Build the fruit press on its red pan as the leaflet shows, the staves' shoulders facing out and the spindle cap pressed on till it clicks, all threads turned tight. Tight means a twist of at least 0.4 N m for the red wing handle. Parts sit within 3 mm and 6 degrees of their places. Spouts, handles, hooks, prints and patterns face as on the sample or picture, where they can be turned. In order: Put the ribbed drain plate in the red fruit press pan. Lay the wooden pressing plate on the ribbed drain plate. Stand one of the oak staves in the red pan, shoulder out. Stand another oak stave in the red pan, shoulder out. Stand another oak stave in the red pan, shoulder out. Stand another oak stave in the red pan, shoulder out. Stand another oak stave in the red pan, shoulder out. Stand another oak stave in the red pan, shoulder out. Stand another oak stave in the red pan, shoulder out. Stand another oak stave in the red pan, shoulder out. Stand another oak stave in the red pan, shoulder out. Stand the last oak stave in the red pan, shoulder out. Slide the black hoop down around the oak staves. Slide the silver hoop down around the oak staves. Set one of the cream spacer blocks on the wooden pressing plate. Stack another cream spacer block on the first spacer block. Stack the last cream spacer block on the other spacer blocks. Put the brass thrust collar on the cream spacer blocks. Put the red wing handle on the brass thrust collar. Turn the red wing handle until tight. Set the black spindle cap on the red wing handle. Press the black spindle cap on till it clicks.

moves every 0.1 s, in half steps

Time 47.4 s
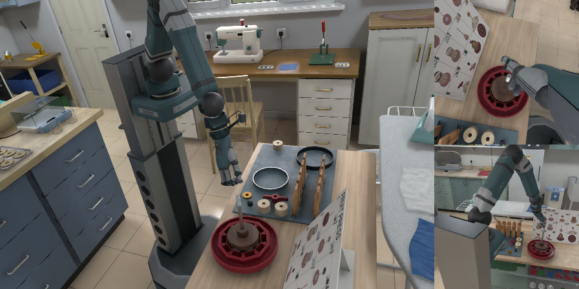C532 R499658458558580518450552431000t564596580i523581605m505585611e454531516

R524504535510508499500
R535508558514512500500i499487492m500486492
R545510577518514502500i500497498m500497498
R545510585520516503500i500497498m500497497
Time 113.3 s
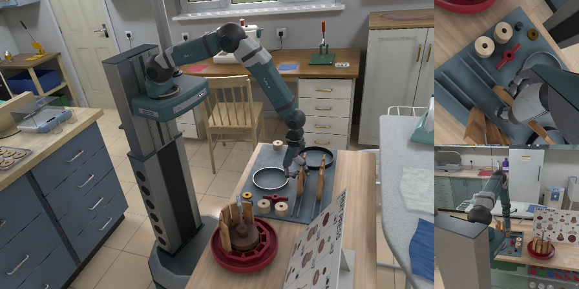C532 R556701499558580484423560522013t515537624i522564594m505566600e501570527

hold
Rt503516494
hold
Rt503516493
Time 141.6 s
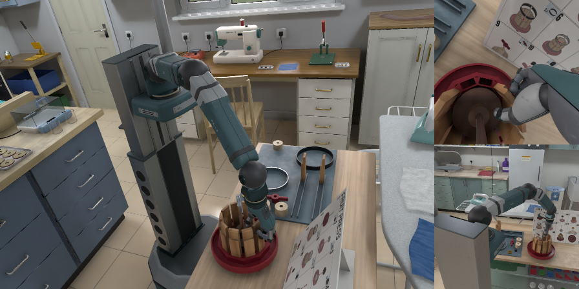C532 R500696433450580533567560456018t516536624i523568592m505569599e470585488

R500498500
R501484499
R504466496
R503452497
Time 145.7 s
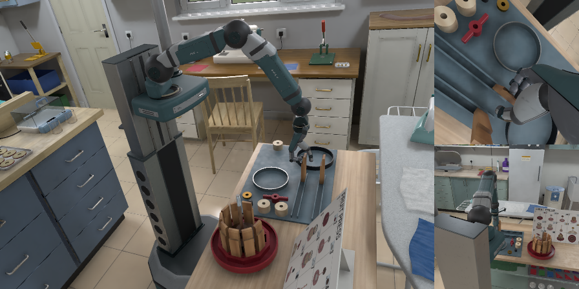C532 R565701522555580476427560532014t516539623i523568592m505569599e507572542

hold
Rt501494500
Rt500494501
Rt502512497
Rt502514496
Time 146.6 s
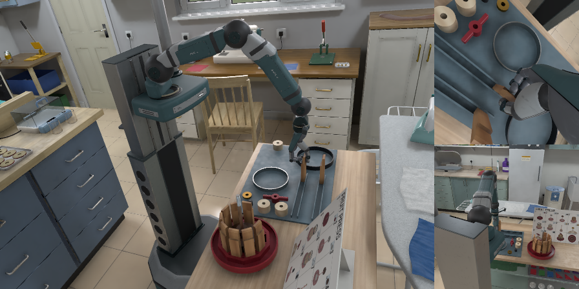C532 R565701522555580476427560532000t519554618i523568592m505569598e507572542

Rt503512495
Rt502511495m500499500
hold
Rt502509495
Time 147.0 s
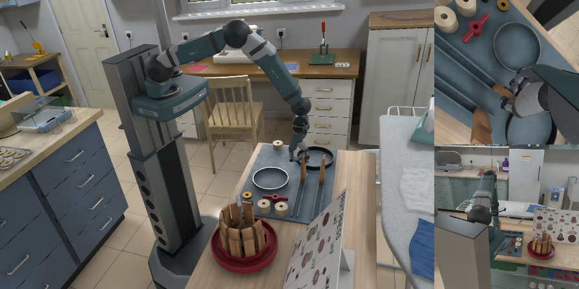C532 R565701522555580476427560531000t519557618i523568592m505571598e507571542

hold
Rt501509495
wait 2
R500494500
R500486500
R500480500
R499480499
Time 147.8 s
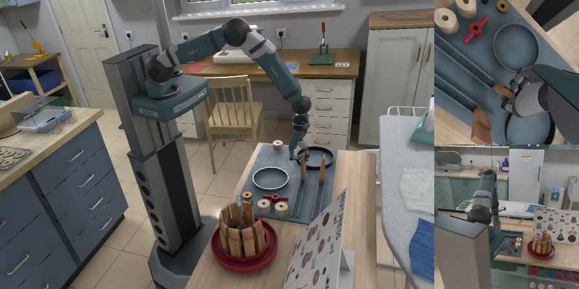C532 R565698522555580476427560531000t519557618i523568592m505572598e506569542

R499480499
R500482500t506508496
R500488500
hold
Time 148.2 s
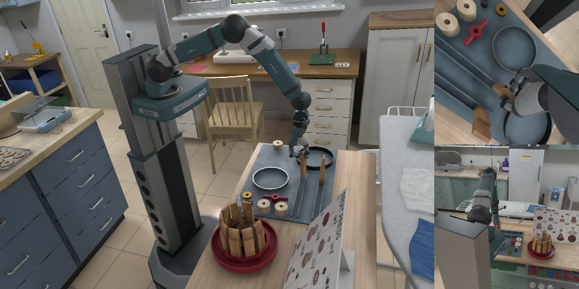C532 R565695522555580476427560532000t522557618i523569592m505571598e505567542

Rt504507496
hold
R499498499500502500500
R494490483500514500500
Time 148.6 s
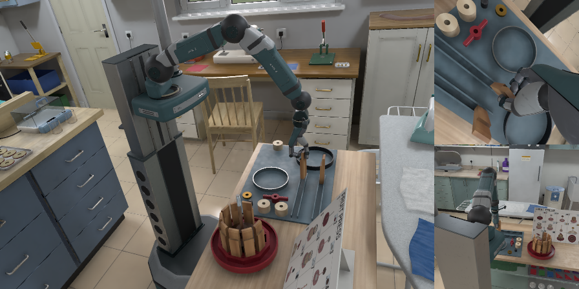C532 R565695521555580476427560532000t524557618i523569592m505570598e505567542

R489480460500528500500
R481478429500550500500
R471484405500570500500
R458488392500582500500
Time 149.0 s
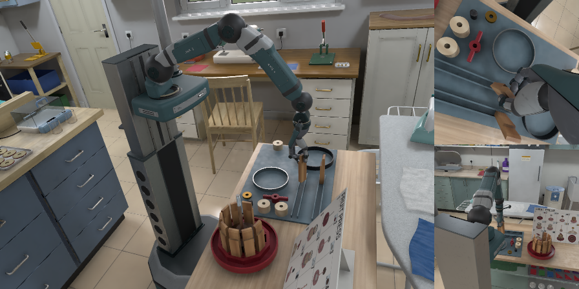C532 R561691507543580458443560555000t524557618i523569592m505570598e502565535

R451488388500588500500
R444488389500592500500
R438490392500594500500
R434488394500596500500
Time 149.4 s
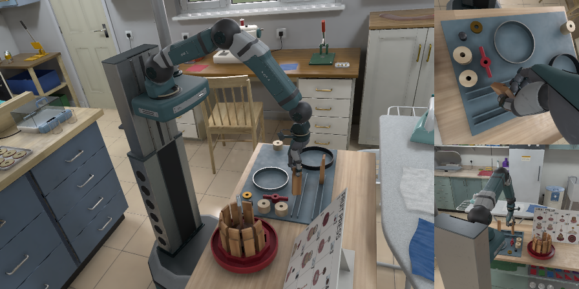C532 R548689482508580440490560579000t524557618i523569592m505570598e497566522

R427488395500598500500
R421488401500600500500
R417490402500604500500
R411490405500606500500
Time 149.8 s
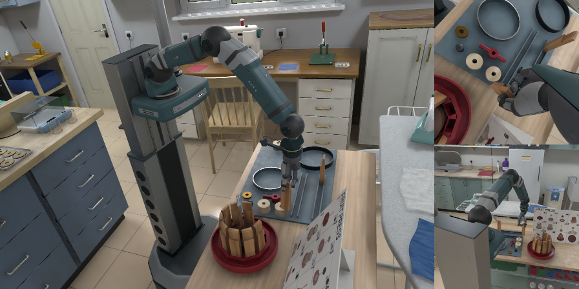C532 R529686461465580451547560565000t524557618i523569592m505570598e488568509

R410490409500606500500
R411488416500602500500
R420490427500590500500
R439494447500570500500
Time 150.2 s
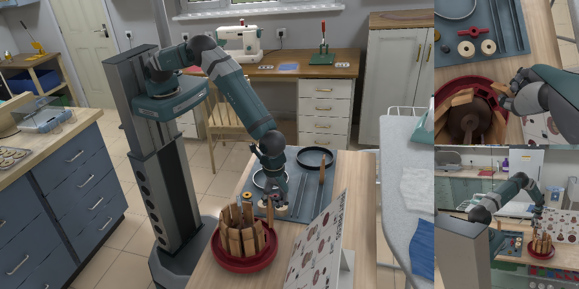C532 R510684444441580488578560516000t524557618i523569592m505570598e477570497

R461496466500546500500
R480496483499524499500
hold
hold
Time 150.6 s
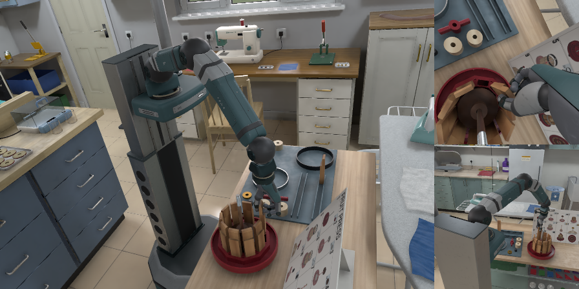C532 R504684440440580501580560498000t524557618i523569592m505570598e473571494

hold
R500508494500492500500
R500518489500484500500
R499522490500486500500
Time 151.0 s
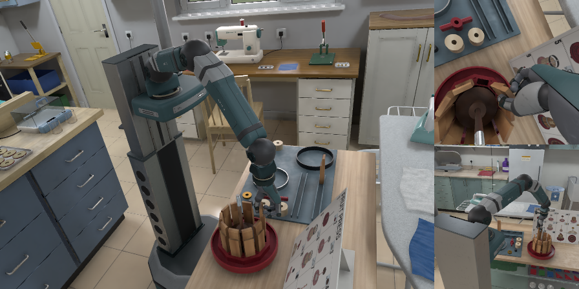C532 R504685439440580499580560501000t524557618i523569592m505570598e473573494

R500520494500492500500
R500518497500496500500
R500518500
R500518500
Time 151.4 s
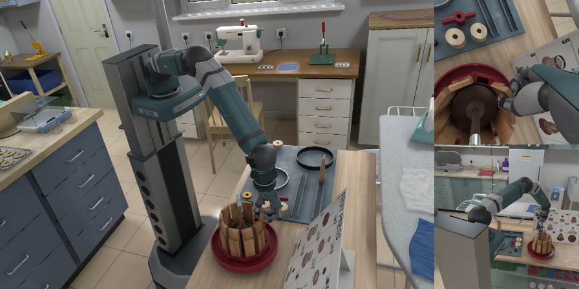C532 R504690438440580496580560506000t524557618i523569592m505570598e474576493

R499516501
R497516506
R496516507
R497516506
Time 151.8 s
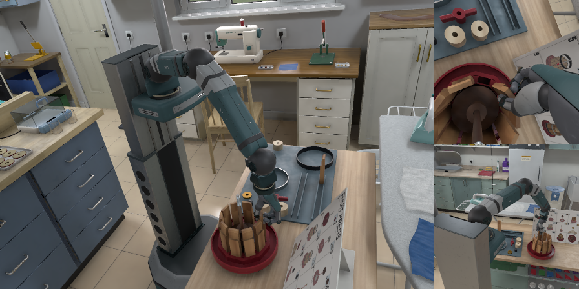C532 R504693439440580496580560506000t524557618i523569592m505570598e474578492

R500516503
hold
R500502500
hold
hold
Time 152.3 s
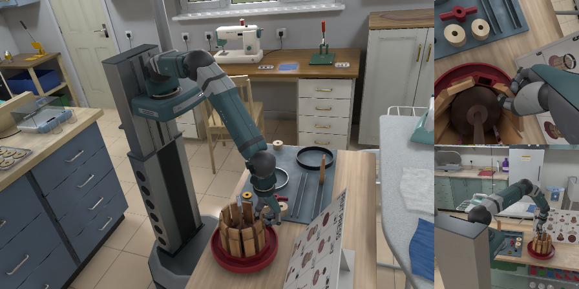C532 R504695439440580495580560506000t524557618i523569592m505570598e474579492

Rt502484507i500499500
Rt501484507
Rt499484506
Rt495490503i500501500
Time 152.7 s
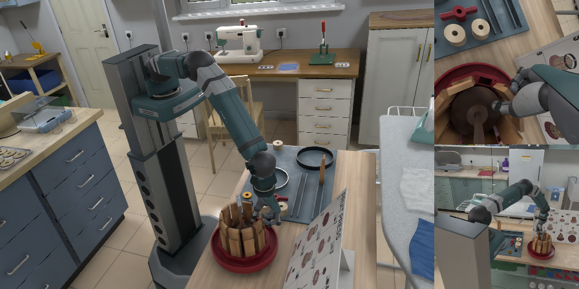C532 R504695439440580496580560506012t525541625i523568592m505569598e474579492

Rt493495501
R500500500t493495501
Rt494495501
Rt496494500
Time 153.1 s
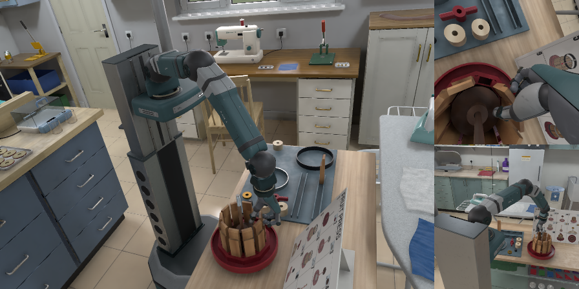C532 R504695439440580496580560506019t516535626i523569592m505569598e474579492

Rt497494500
Rt498496500
Rt499501500
Rt500503499
R500498500t501506498
R503484500
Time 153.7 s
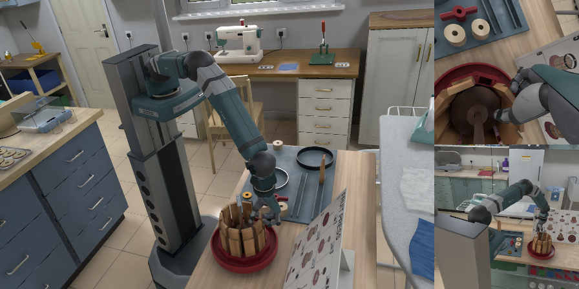C532 R504695439440580496580560506020t514534625i523569592m505569598e474579492

R504468501500498500500
R504454501500500500500
R507452504500504500500
R521464516500518500500
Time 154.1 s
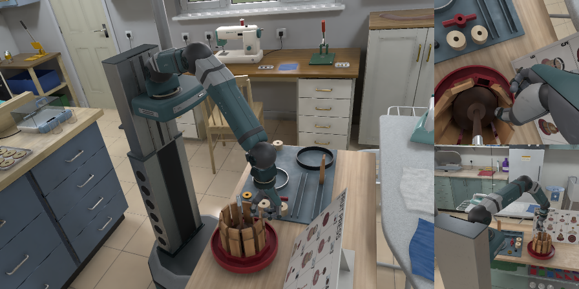C532 R505687439440580496580560505018t515537624i523569592m505569598e474573494

R539478531500536500500
R562490551501558501500
R582496565500576500500
R593500574500588500500
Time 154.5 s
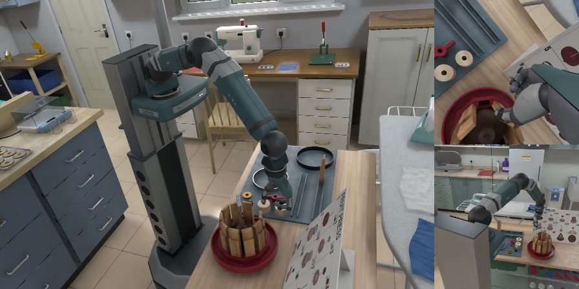C532 R517684450443580520576560474018t515537624i523569592m505569598e479571499

R596502577500592500500
R594502578500594500500
R596502580500596500500
R596502580500598500500
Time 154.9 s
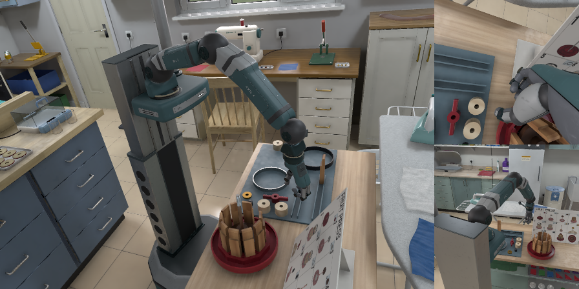C532 R539684468469580552541560432018t515537624i523569592m505569598e488571507

R596502580499600499500
R593502580499604499500
R590502582500608500500
R583502584500612500500
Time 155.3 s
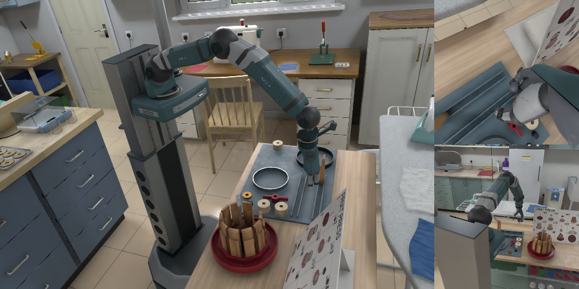C532 R561685486513580559483560422018t515537624i523569592m505569598e496572517

R577502584500612500500
R566502584500612500500
R555504584500612500500
R543508584500608500500
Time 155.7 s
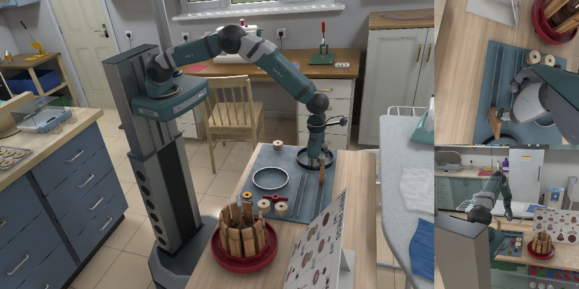C532 R577685503552580530431560460018t515537624i523569592m505569598e503572530

R534514579500600500500
R521518561500578500500
R511518542500554500500
R504512521500528500500
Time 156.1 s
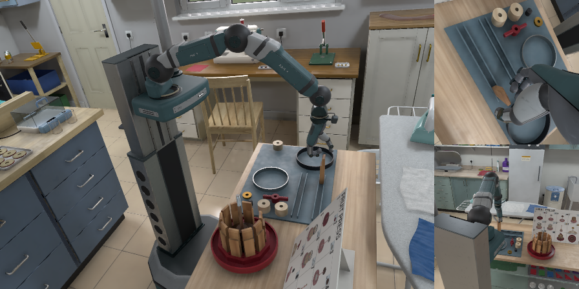C532 R582689516560580496420560505018t515537624i523569592m505569598e507575539

hold
hold
hold
hold
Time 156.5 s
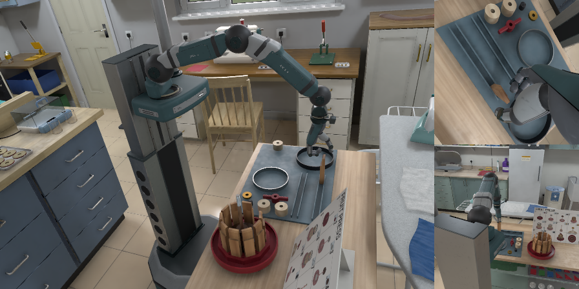C532 R582689517560580494420560508018t515537624i523569592m505569598e507575540

R499514499t500502499
R499530499
R500542497m500501500
R501546499t501501500
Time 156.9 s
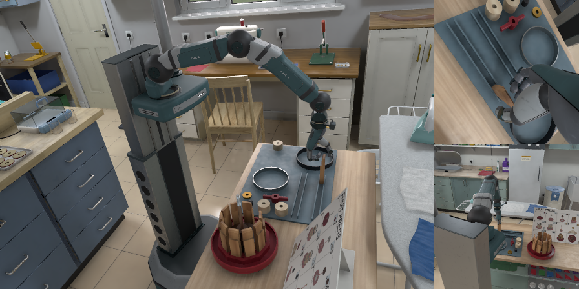C532 R582696516560580494420560508016t515538623i523569592m505569598e508580539

R503538500t501501500
R506526500
hold
hold
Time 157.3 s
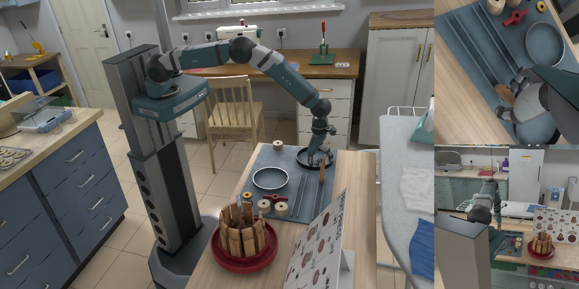C532 R583701516560580494420560508015t516539623i523569592m505570598e509585539

R500500500
hold
Rt501493501
Rt500494501
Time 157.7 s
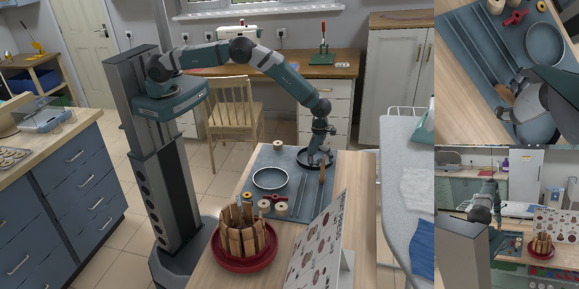C532 R583701516560580494420560508018t516536624i523569592m505570598e510585539

Rt501510497
Rt501514496
Rt501514495
Rt502514495
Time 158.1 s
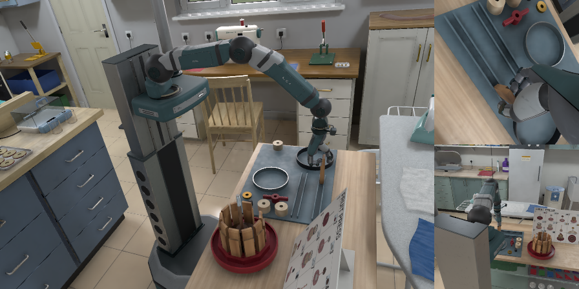C532 R583701516560580494420560508006t517549620i523569592m505570598e510585539

Rt502513494
Rt503512494
Rt503512494
hold
Rt502510495m500499500
Ri500498500
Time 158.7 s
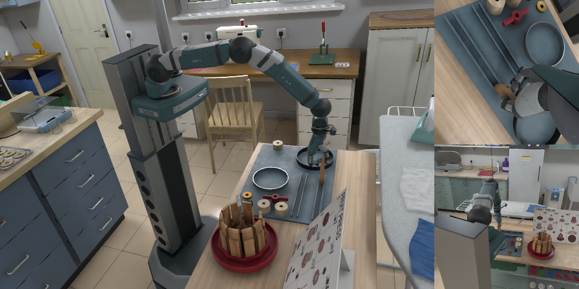C532 R583701516560580494420560508000t519557617i523570592m505571598e509585539

Rt501509495
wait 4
R500494500
R500486500
R500480500
R500478500
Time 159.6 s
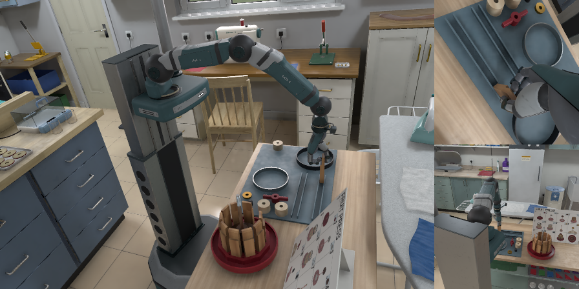C532 R583699516560580494420560508000t519557617i523570592m505571598e509583539

R500478500
R500482500t506508495
R500488500
hold
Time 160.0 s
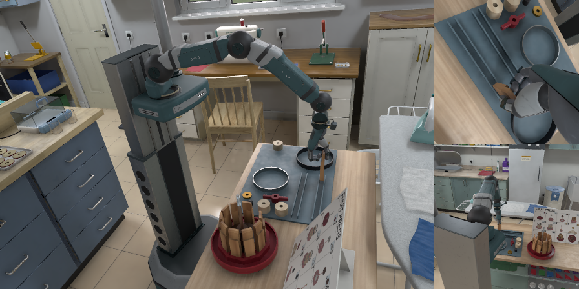C532 R583695516560580494420560508000t522557617i523570591m505570598e509580539

Rt504507496
hold
R500498497500498500500
R496484487500482500500
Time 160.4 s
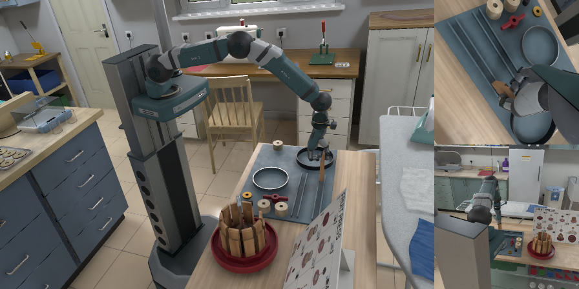C532 R583695516560580494420560508000t524558617i523570591m505570598e509580539

R489470474500462500500
R479466456500434500500
R469468443500408500500
R459468439500396500500
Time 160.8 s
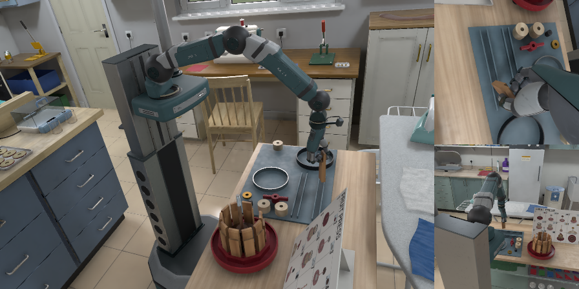C532 R579688509556580521425560472000t525558617i523570591m505570598e505574533

R451468439500392500500
R441468440500390500500
R434468442500390500500
R427468440500390500500
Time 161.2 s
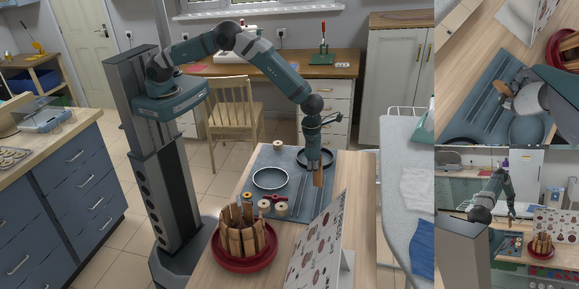C532 R566682497523580555469560426000t525558617i523569591m505570598e498567524

R420468439500390500500
R413468437500390500500
R410470434500390500500
R408470433501390501500
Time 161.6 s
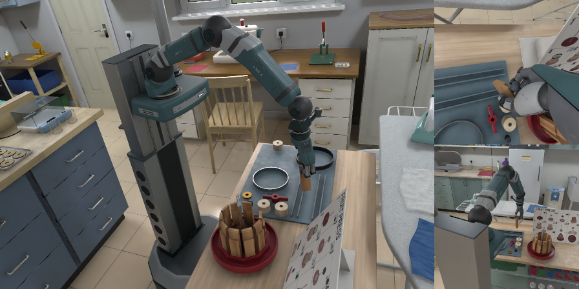C532 R546675484476580555532560427000t525558617i523569591m505570598e490561516

R407468432501390501500
R406470430500392500500
R406468427500394500500
R406470427500394500500
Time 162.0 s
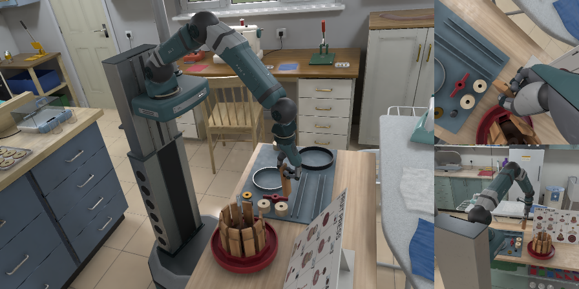C532 R527669469446580527572560465000t525558617i523569591m505570598e481555510

R410470426500392500500
R418470432501398501500
R430474440501410501500
R448480453500430500500
